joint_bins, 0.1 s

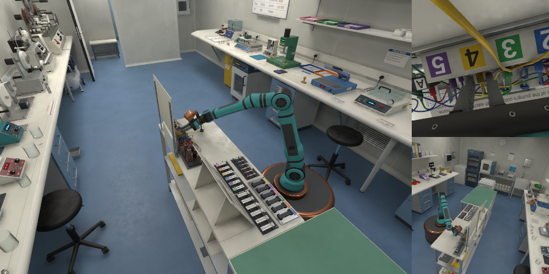R joints 41 16 104 97 43 -115, 807 -448 69, 95 7 -29, -7 100 0, 20. Camera 1104 882 981, -28 -76 -59, -94 35 -1

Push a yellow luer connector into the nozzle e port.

130 125 130 126 130 130 58
